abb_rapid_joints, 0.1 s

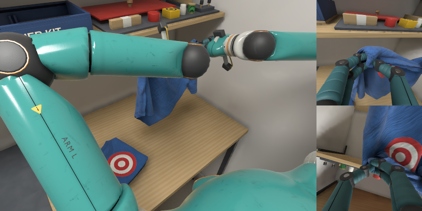R joints 135 76 -79 126 -121 69 150, 539 -102 473, 92 20 -34, -32 89 -32, 0, tips 0 4 141, 12 8 144, -12 11 145. L joints 153 58 -93 122 -116 89 16, 507 71 477, 94 10 -33, 12 -99 6, 0, tips 0 10 145, 12 -7 145, -12 -2 147. Torso joints 443. Base. Camera -33 229 738, 72 -25 -65, -30 -95 3
T_ROB_R: MoveAbsJ [134.8,75.5,-79.2,125.6,-121.3,69.4,150.3], vmax, fine, tool0;
T_ROB_R: g_MoveTo 0.0;
T_ROB_R: Set_thumb [0.0,4.1,141.3];
T_ROB_R: Set_index [11.5,8.0,144.0];
T_ROB_R: Set_middle [-11.5,11.2,145.1];
T_ROB_L: MoveAbsJ [152.7,57.8,-92.9,122.4,-115.6,89.0,16.0], vmax, fine, tool0;
T_ROB_L: g_MoveTo 0.0;
T_ROB_L: Set_thumb [0.0,9.9,144.5];
T_ROB_L: Set_index [11.5,-7.1,145.0];
T_ROB_L: Set_middle [-11.5,-1.8,146.5];
Set_torso [443.1];
Set_base [0.0,0.0,0.0];

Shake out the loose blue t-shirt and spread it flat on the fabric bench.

T_ROB_R: MoveAbsJ [130.5,76.3,-80.8,131.7,-128.2,70.1,156.2], vmax, fine, tool0;
T_ROB_R: Set_thumb [0.0,25.0,125.2];
T_ROB_R: Set_index [11.5,-7.5,135.4];
T_ROB_R: Set_middle [-11.5,-11.0,134.2];
T_ROB_L: MoveAbsJ [150.0,56.1,-95.0,127.8,-119.5,90.6,23.1], vmax, fine, tool0;
T_ROB_L: Set_thumb [0.0,-19.7,125.8];
T_ROB_L: Set_index [11.5,13.8,133.4];
T_ROB_L: Set_middle [-11.5,23.1,131.8];
Set_base [-0.1,-0.1,0.0];
